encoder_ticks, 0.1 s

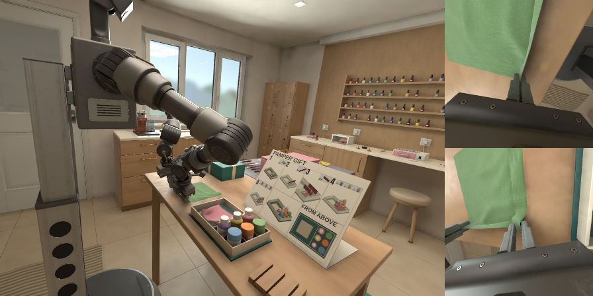R joints 55 48 -113 125 -19 -46 124, 331 -183 26, 26 36 -90, 12 -93 -34, 13. L joints 74 -17 -126 99 -71 -29 119, 336 -18 26, 21 7 -98, -98 2 -21, 2. Torso joints 866. Base. Camera -50 -936 466, 59 78 -22, 80 -59 8
2672,2599,759,3465,1835,1525,3463,13,2891,1855,616,3175,1238,1723,3400,2,866,0,0,2048

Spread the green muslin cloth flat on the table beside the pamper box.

2672,2599,759,3467,1834,1523,3465,26,2891,1854,616,3175,1239,1723,3400,1,866,0,0,2048
